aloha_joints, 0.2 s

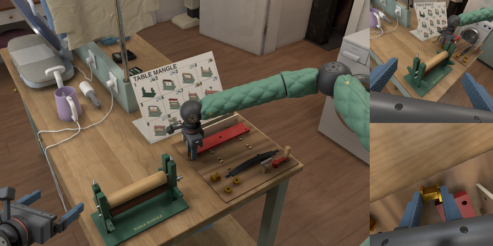R joints 98 29 -111 89 -82 73 -18, 858 -91 39, 0 0 -100, 97 -25 0, 31. L joints -45 83 62 119 -47 49 -41, 630 471 364, 53 -76 -37, -82 -58 0, 110. Torso joints 686. Base. Camera 1 536 1032, 64 -45 -62, -58 -81 -1
[-0.789, 1.445, 1.088, 2.080, -0.825, 0.859, -0.708, 1.00, 1.717, 0.511, -1.941, 1.547, -1.434, 1.267, -0.322, 0.28, 0.686, 0.000, 0.000, 0.000]

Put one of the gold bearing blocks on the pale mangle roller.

[-0.789, 1.445, 1.088, 2.081, -0.826, 0.860, -0.709, 1.00, 1.720, 0.512, -1.940, 1.550, -1.431, 1.271, -0.320, 0.19, 0.686, 0.000, 0.000, 0.000]
